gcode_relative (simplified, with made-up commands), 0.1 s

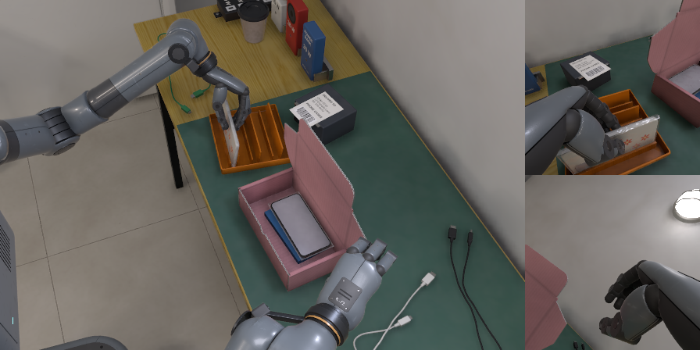R 688 -168 1025, 57 47 -67, 57 36 74, 22, tips 17 27 123, 25 66 125, 6 66 124, -14 66 121. L 599 345 840, -16 -49 -86, -99 8 14, 8, tips 17 -31 123, 24 -56 125, 6 -56 125, -13 -56 121. Base. Camera 402 -571 1861, 17 58 -79, 96 -28 0

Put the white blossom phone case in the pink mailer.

T1 G91 G1 X0.0 Y0.0 Z0.0 A0.0 B0.0 C0.0 S22.3
T2 G91 G1 X0.1 Y0.0 Z1.0 A0.0 B0.0 C0.0 S5.5
T2 M100 (thumb) 0.0 -2.4 -0.4
T2 M100 (index) -0.1 -0.9 -0.3
T2 M100 (middle) 0.0 -1.2 -0.4
